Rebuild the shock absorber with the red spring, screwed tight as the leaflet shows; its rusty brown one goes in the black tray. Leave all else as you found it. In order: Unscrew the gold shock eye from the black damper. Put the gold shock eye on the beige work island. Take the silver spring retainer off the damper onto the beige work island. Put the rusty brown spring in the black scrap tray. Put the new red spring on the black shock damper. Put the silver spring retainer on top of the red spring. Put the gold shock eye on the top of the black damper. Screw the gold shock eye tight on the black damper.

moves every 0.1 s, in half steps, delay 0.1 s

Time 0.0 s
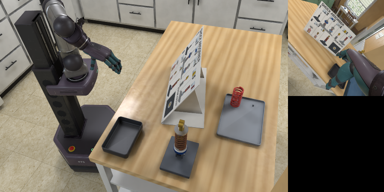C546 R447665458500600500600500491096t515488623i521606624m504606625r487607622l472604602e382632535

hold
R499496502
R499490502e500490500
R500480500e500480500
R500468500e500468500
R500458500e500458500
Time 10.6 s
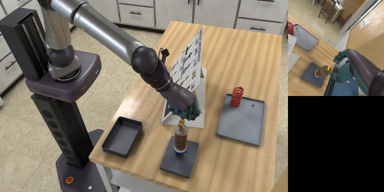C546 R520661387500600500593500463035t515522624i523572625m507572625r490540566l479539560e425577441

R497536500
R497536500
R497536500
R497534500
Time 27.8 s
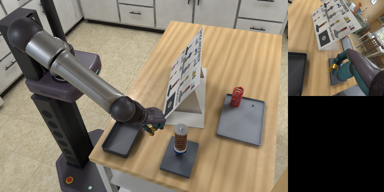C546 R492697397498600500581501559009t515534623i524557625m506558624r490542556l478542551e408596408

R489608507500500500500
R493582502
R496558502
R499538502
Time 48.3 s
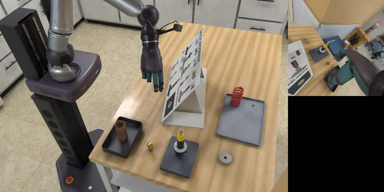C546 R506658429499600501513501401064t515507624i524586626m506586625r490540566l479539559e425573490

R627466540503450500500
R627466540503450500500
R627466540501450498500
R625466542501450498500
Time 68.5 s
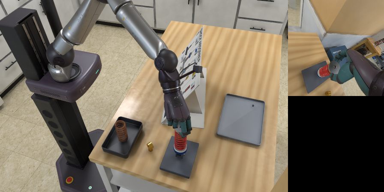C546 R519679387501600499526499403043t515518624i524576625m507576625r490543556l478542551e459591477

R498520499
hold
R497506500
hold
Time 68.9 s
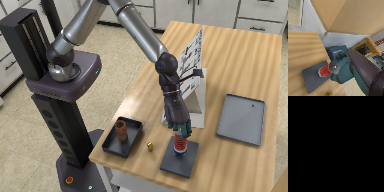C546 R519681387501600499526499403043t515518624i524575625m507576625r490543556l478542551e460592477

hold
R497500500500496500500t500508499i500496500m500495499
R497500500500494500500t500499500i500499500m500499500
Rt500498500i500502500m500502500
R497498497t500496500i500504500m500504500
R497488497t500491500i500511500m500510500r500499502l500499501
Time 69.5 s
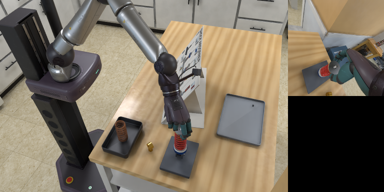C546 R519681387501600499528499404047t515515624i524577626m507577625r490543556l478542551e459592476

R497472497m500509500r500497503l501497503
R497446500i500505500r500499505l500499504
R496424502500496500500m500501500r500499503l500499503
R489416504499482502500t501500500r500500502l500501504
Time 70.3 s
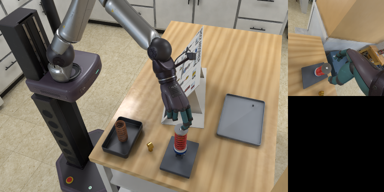C546 R516665388498600497549499413064t515507624i524586626m507586625r490541563l479539559e443579472

R455516515492418509500r500500502
R455518518492418507500r500500502
R455518518491418505500
R453518516489418504500
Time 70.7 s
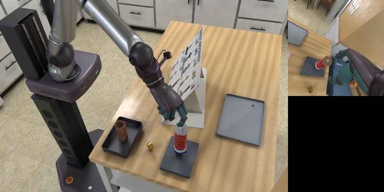C546 R509668390495600492580499440064t515507624i524586626m507586625r490541565l479539560e432574462

R453520516489418504500
R453526516490418502500
R453534516489420501500e451506440
R453548516490418500500e462512436
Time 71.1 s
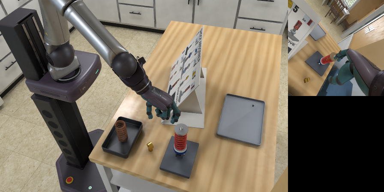C546 R501672393498598483600500490064t515507624i524586626m507586625r490541566l479539560e416572448

R453562516490420497500
R453586516490422497500
R456608513491426495500
R464626512493438497500
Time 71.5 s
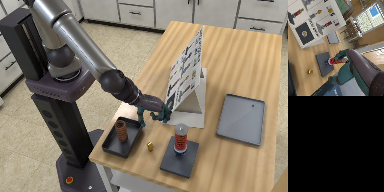C546 R495681395507597478595500530064t515507624i524586626m507586625r490541566l479539560e413575439

R472632509495454496500
R482622506497472497500
R489606504498484499500
R495574503
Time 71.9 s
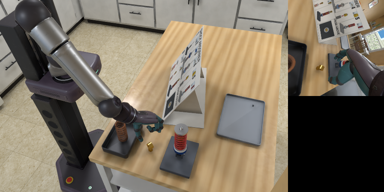C546 R490705397516596478581500559064t515507624i524586626m507586625r490541566l479539560e412589416

R497548503
R497522503
hold
hold
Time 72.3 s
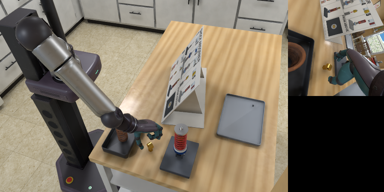C546 R490713397517596478580500560064t515507624i524586626m507586625r490541566l479539560e413593411

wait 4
R500498503
hold
hold
R499506502t500513500i500489500m500488500
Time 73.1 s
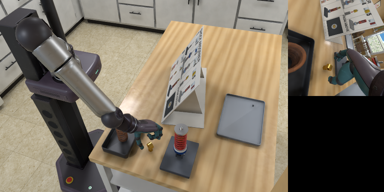C546 R490713397517596478580500560064t515507624i524586626m507586625r490541566l479539560e413593411

R499514502
R499520502t500511500i499489500m500489500
R499522502t500511499i499495499m500495499l500500499
R499520502498502499500t500501500i500497500m500498500l500501500
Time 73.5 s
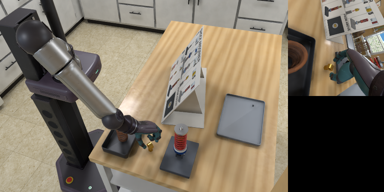C546 R490716397517596478580500560036t515522624i523573626m507573625r490541566l479539559e413595409

R497520503t501510498i500492498m500493498r500500499l500500499
R497522503t500497500i500499500m500500501r500500501l500500501
R499520502m500502501
R499514502i500504501
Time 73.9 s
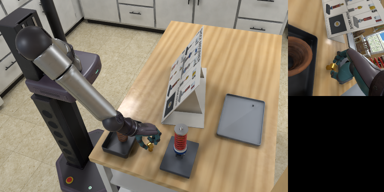C546 R490720398517596478580500560030t516525623i524569625m507570625r490541566l478539560e412597407

hold
R499500502
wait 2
Rt500504501i500495500m500494500
hold
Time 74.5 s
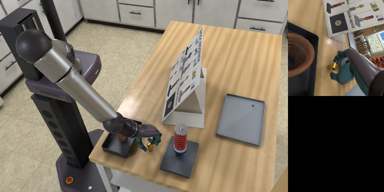C546 R490721397517596478580500560034t515522624i524571625m507571626r490541566l478539560e412599406

Rt500504500i500495500m500494500
Rt500505500i500495500m500494500
Rt500505500i500495500m500494500
Rt500505500i500494500m500494500
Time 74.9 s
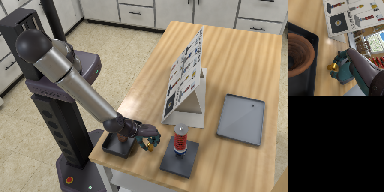C546 R490721397517596478580500560020t515528625i524564626m507563626r490541566l478539560e412599406

Rt500505500i500494500m500494500
Rt500505500i500494500
Rt499505500m500498500
Rt500508498i499497499m499496498r500500499l501500499
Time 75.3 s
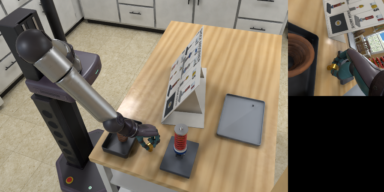C546 R490721397517596478580500560012t515531625i524559626m507558626r490541566l478539560e412599406

Rt501515494i499494497m499492495r500500497l501500497
Rt502520492i498491496m499489494
Rr500500497l501500497
Rt502519493r500500497l501500497
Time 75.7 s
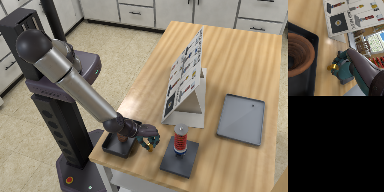C546 R490721397517596478580500560009t515534624i523558625m506558625r490541564l479539557e412599406

R499492502r500500497
R499480502r500500497l500500498e507482516
R499456502i499491496r500500497l500500498
R500424503
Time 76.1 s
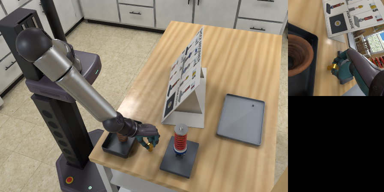C546 R490718397517596478580500560009t515534624i523558625m506558625r490540559l479539554e413597408

R504396501500496500500r500501497l500501498
R507374498500492500500
R515364494500484500500
R522362492500476500500
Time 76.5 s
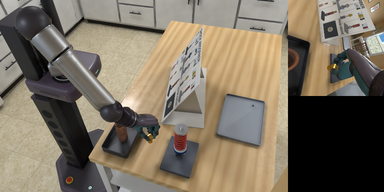C546 R491702397518596478579500562009t515534624i524558625m506558625r490541557l479540552e412587417

R536368488500464500500i498491497r499501499l500501499
R548376482502452501500
R560392476500442503500
R567414474500436503500
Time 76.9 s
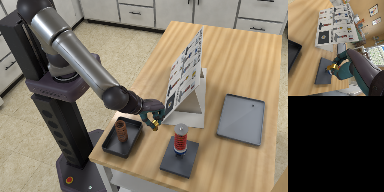C546 R499678395523596484559500580009t515534624i523558625m506558625r490542556l478541551e415582426

R571434472500432500500
R573448474500432500500
R571456472500432500500
R568464476500434500500
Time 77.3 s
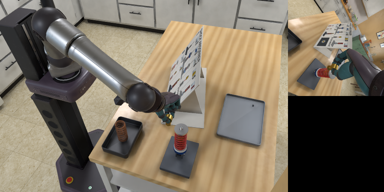C546 R510668391527596492528500596009t515534624i523558625m506558625r490542556l478541551e423590418

R555484480500446500500
R533508488500468500500
R512520494500486500500
R500514500
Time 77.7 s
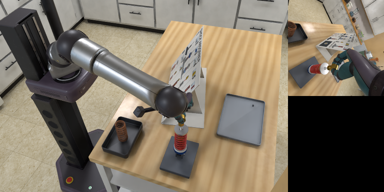C546 R519667388527596500499500600009t515534624i523558625m506558625r490542556l478541551e438605412

hold
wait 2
R500502503498500499500
R499504504
R499508504
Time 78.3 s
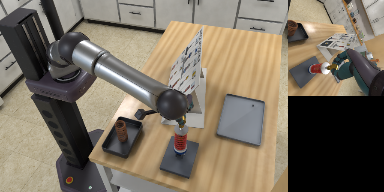C546 R519668387528596501499500600009t515534624i523558625m506558625r490542556l478541551e439606411

R499508504
R497510503
R497510503
R499510502
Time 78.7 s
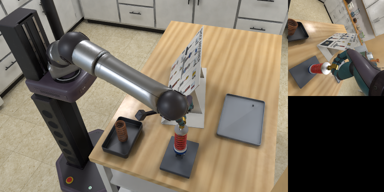C546 R520670388528596500498500600009t515534624i523558625m506558625r490542556l478541551e439606411

R499510502
hold
hold
hold
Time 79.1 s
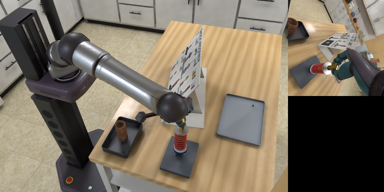C546 R519672388528596500499500600009t516534624i523558625m506558625r490542556l478541551e439607411

R497500503498512499500
R499500504498524499500
R499500504501544498500e471458517
R499500504501556498500
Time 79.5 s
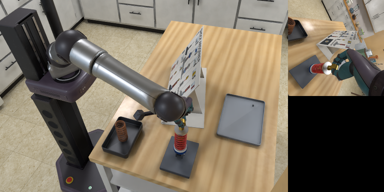C546 R519672388528596497507501600009t515534624i523557625m506558625r490542556l478541551e437605411

R500500503501566498500
R502500504500566500500
R502500504500558500500
R500500503500544500500
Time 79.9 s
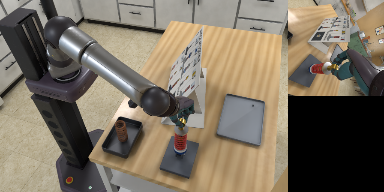C546 R520672388525596487546500589009t515533624i523557625m506558625r490542556l478541551e430594417

R500500503498526499500
hold
R499500502500504500500
hold
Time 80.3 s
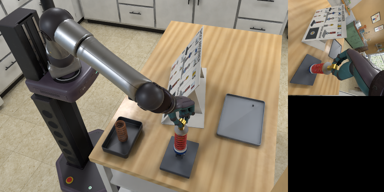C546 R520672388524596483556501583009t515534624i523557625m506558625r490542556l478541551e428591420

hold
R499500502500502500500t501515496i499494498m500492497r500501500l500501500
R499500502500504500500t500505499i500498499m500497499l500501500
R497498500504504501500t500499500i500501500m500501500r500499500l500499500
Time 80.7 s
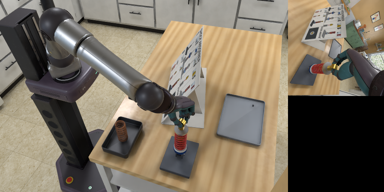C546 R520672388523596484557500582009t515533624i523557625m507558625r490542556l478542551e428591420

R495498496509502502500t500497500i500503500m499503500r500499500l500499500
R497500495516504505500t500496500i500505500m500505500
R498500493525510507500t501484500i500517500m500518499r500500503l501499504
R499502492531514509500t501488500i500515500m500517499r500499503l501499503
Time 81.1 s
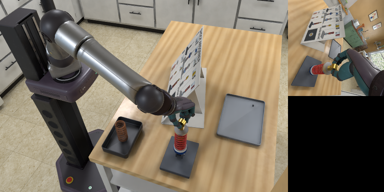C546 R519672387520598491560495580025t515526624i524565625m506566625r490541557l478540552e429593418

R500502490535518508500i500510500m500510500r500499507l501499506
R497504485536520506500m500501500
R494504482535520505500r500500504l500500504
R493502487523514503500m500499500r500500502
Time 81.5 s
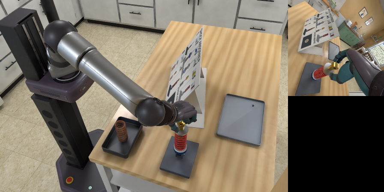C546 R519673386516598509569482570042t515518624i524575625m506576625r490540564l478539558e430599412

R495500493512508502500r500500502
Rl501500501
hold
hold
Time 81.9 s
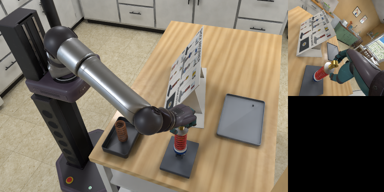C546 R519673385515598514571479567042t515518624i524575625m506575625r490540566l479539559e430601411

R502500494
R504500485
R505500471
R503502461
R487508456500498500500
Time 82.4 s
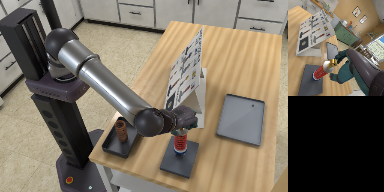C546 R520673382515598514571479567042t515518624i524575625m506575625r490540566l479539560e431603410

R467512458
R452512477500498500500
R448508501i500495500
R447502521
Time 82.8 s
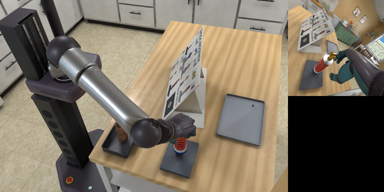C546 R516675375515598514571479567044t515518624i523578625m506575625r490540566l479539560e431606406

R448500530
R460498540500498500500
R480496551i500501500
R512492561500496500500i500502500
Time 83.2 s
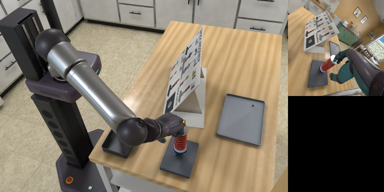C546 R507676379515598514571479567040t515518624i524573625m506574625r490540566l479539560e423599409

R541486561m501503501
R555486537m501505501
R555490506m500505501
R545494480m500504500
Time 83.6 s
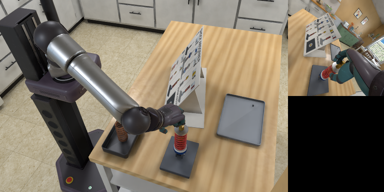C546 R513674388515598514569479569042t515518624i524575625m507574625r490540566l479539560e427598411

R539496467
R528498459500498500500m499500500
R516502454m499498500
R493508451m500498500
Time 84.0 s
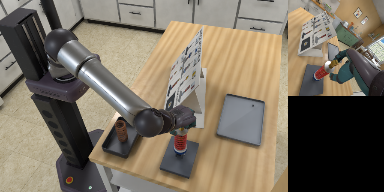C546 R519674382515598515569479569044t515518624i524577625m507578625r490540566l479539560e432605408

R472512455i499497500m500498500
R453512475i499496500
R447508499498498499500i499495500
R447504519i500495500
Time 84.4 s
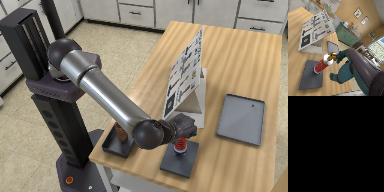C546 R515676375515598515569479569043t515518624i523577626m506576626r490540566l479539560e430607406

R447500527
R460498540i501499500
R478496549i501501500e486460527
R509490562i501502500
